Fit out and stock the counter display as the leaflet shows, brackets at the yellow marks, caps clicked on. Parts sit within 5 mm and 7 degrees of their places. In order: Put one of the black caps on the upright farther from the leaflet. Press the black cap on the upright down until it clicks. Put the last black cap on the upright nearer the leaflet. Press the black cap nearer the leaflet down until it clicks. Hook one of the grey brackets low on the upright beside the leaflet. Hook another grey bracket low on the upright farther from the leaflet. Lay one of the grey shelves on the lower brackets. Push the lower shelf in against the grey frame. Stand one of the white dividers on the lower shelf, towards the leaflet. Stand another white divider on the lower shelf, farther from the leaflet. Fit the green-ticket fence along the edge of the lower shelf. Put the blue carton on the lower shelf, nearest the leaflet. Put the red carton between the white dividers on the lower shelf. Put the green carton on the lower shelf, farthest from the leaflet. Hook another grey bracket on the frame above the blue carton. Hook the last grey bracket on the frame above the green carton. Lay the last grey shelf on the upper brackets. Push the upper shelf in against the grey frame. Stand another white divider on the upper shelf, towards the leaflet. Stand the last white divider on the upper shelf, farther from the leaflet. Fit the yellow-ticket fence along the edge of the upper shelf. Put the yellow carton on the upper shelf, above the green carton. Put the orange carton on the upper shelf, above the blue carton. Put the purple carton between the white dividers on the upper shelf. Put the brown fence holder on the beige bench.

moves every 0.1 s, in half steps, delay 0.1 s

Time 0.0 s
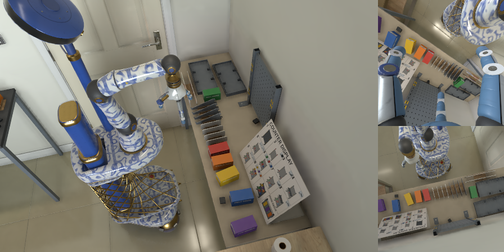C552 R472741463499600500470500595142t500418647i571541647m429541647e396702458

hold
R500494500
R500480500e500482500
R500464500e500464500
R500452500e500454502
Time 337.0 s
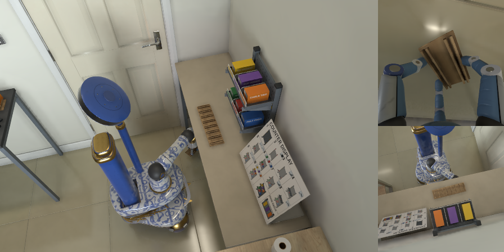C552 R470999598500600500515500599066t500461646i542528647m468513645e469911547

R390494522t500504499i489493499m505501499
R392494516
R394496514i490493499
R396496514
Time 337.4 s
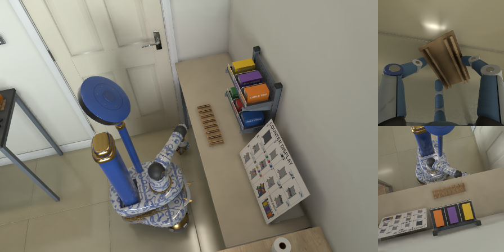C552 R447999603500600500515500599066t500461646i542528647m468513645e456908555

R398496512i489493499m506501499
R404496512
R420496509
R442496507
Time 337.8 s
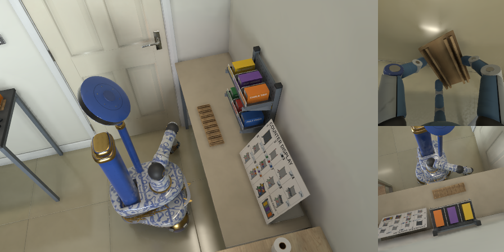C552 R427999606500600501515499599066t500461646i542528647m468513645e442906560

R466498505
hold
R498500500
hold
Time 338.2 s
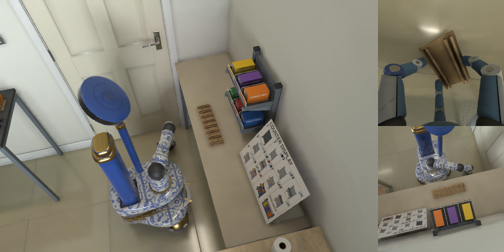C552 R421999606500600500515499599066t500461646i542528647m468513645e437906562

hold
R500514500
R500530500
R500540500
R500542500
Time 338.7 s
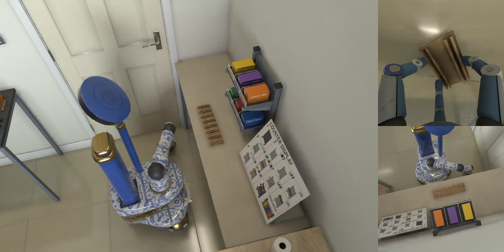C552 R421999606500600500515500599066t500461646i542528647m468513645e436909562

R500538500500500500500
R500530500
R500522500
R500516500500500500500t500503499i492495499m505501499
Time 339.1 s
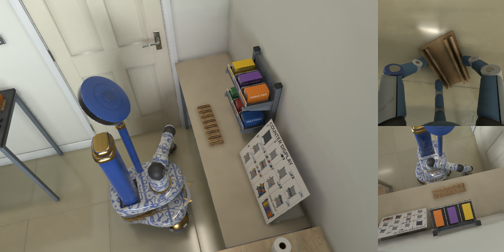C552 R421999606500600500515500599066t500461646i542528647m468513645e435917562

R502510500t500501500i497498500m502500500
Rt500499500i501500500m499500500
R500500500t500498500i501501500m498501500
Rt500497500i501501500m498502500
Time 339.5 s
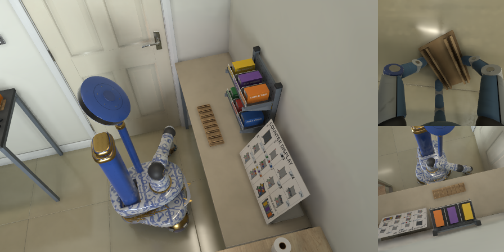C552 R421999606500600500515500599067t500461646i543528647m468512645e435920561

Rt500497500i502501500m497502500
Rt500493500i505502500m494505501
Rt500488500i509503500m487511501
Ri507501500m487511502
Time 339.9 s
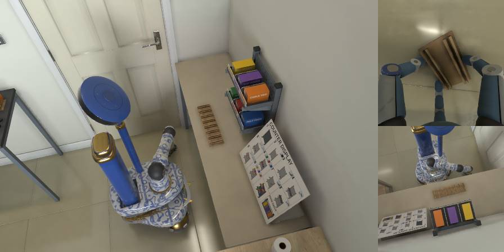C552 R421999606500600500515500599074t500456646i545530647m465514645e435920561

Ri503500500m488512501
Ri499498499m496506500
Ri498498500
Ri497497500m501500500
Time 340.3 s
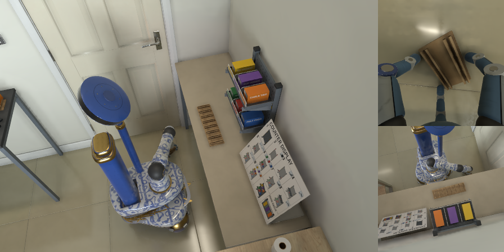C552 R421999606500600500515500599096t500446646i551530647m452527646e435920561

R500500500500502500500i497497500
R500502502500504500500i497498500
R500502502500506500500
R500502502500506500500
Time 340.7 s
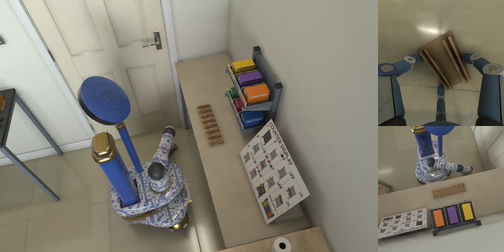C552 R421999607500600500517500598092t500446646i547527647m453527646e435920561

R500502502500506500500
R500502502
R502500502500502500500
hold
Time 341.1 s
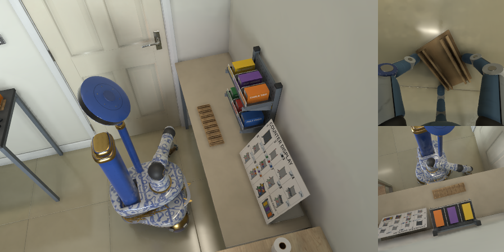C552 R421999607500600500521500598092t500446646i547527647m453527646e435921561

hold
R500500500t500502500m503499500
Rt500508500m508496500
Rt500500501i498499500m501499500
Rt500503500i493496500m505497500
